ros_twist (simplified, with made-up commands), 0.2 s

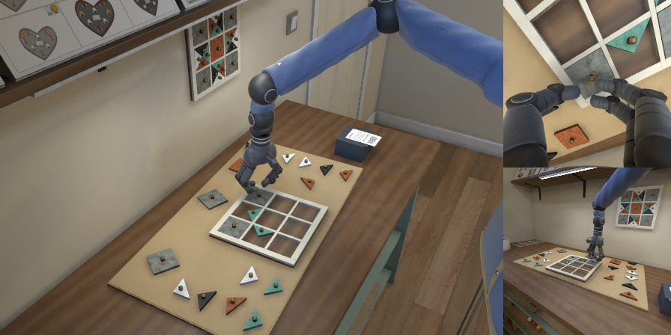R 782 -399 52, 2 2 -100, 70 72 3, 18, tips 0 -22 158, 15 20 160, -15 16 158. Base. Camera 444 765 1004, 24 -77 -58, -96 -29 -1

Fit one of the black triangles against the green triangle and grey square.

twist: {linear: {x: -0.009, y: -0.163, z: 0.011}, angular: {x: -0.05, y: 0.02, z: 0.44}}
gripper: {position: 0.020}
thumb: {thumb_x: 0.000, thumb_y: 0.000, thumb_z: 0.000}
index: {index_x: 0.000, index_y: 0.000, index_z: 0.000}
middle: {middle_x: 0.000, middle_y: 0.000, middle_z: 0.000}
cmd_vel: {linear: {x: 0.000, y: 0.000}, angular: {z: 0.00}}
